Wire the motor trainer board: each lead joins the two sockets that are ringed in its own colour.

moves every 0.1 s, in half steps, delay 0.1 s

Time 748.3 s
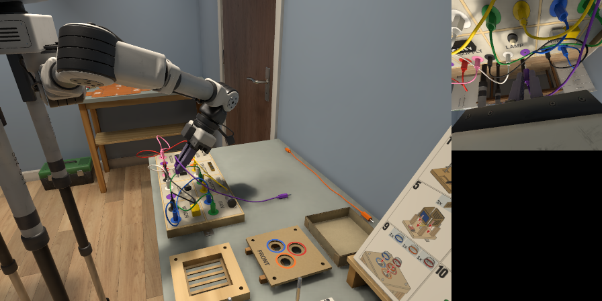C525 R465596423444579474542500409012e443515376

R500546502
R490534494
R477518489
R467506485492500496500
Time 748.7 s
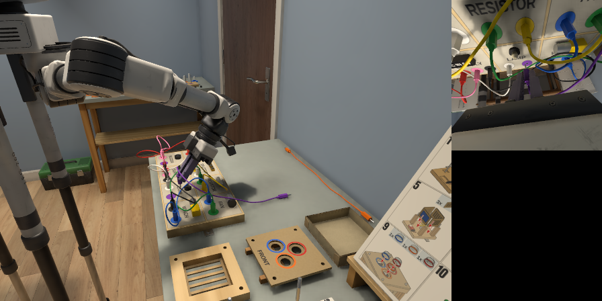C525 R463603422444579474542500409012e443518375

R461502486484500495500
R459502490478500493500
R464504494476500493500
R474512499474500491500
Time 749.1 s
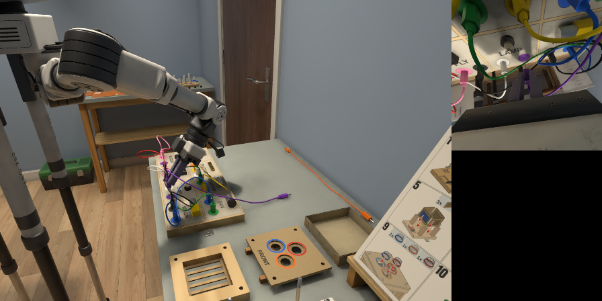C525 R455604420448577463541485410012e443514376

R486522503474500491500
R496522504484500495500
R504514504494500498500
R510506502
